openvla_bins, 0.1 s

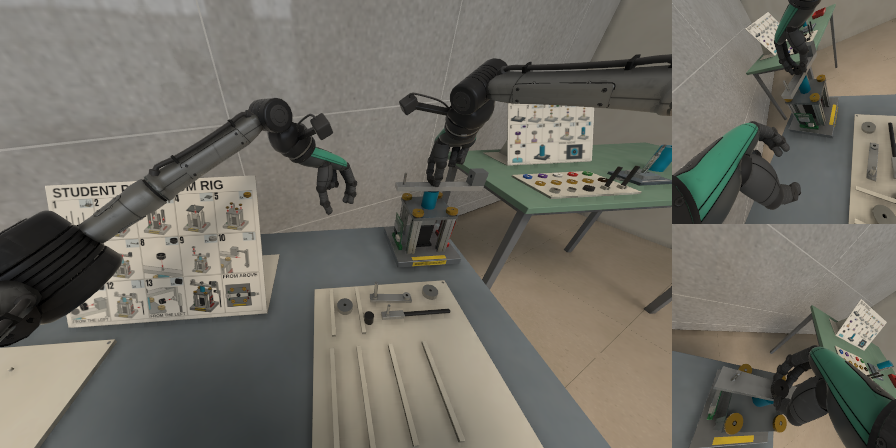R 240 -109 540, 2 82 57, 31 -55 77, 15, tips 13 32 124, 28 62 125, 5 62 125, -10 43 56, -22 42 51. L 6 -48 505, 16 88 46, -69 43 -58, 47, tips 15 -16 124, 23 -78 125, 7 -78 125, -10 -40 66, -21 -39 60. Base. Head 6 21. Camera 1206, -3 -82 -57

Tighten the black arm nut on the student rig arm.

128 128 128 128 133 131 0 128 128 128 128 128 128 128 128 128 128 128 128 128 128 128 128 128 128 128 128 128 124 128 128 128 128 128 128 128 128 128 128 128 128 128 128 128 128 128 128 128 128
